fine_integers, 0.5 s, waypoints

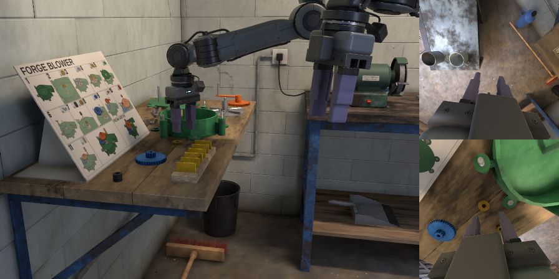R 351 -347 906, -1 0 -100, -88 -47 0, 44. L 261 243 1072, 12 1 -99, 9 -100 0, 39. Base. Camera 631 791 1217, -29 -91 -29, -95 30 0
35142,-34737,90597,26945,-16104,-80,4421,26068,24255,107202,-31255,-1355,-1932,3909,0,0,0

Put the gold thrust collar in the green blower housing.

36875,-35909,88446,27272,-15607,-45,4421,26025,24232,107171,-31262,-1358,-1914,3909,-9,-3,2
